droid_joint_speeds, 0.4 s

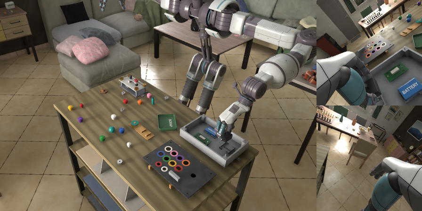R joints 114 98 -60 138 -97 99 -119, 418 -458 1313, -1 0 -100, 90 -44 -1, 119, tips 21 -14 152, 30 130 154, 6 130 155. L joints 112 101 -106 105 84 -43 4, 537 656 1005, -1 -1 -100, -100 4 1, 42, tips 21 -26 153, 29 -88 155, 5 -88 155. Torso joints 516. Base. Camera 1390 1165 1862, -52 -61 -60, -76 65 0

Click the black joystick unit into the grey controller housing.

[0.00, 0.01, 0.00, 0.00, 0.00, 0.00, 0.00, 0.00, 0.000, 0.000, 0.000, 0.000, 0.000, 0.000, 0.000, 0.000, 0.000, -0.14, -0.01, -0.11, -0.06, -0.12, 0.25, 0.16, 0.77, 0.000, 0.000, 0.000, 0.000, 0.000, 0.000, 0.000, 0.000, 0.000, 0.000, 0.000, 0.000, 0.000]
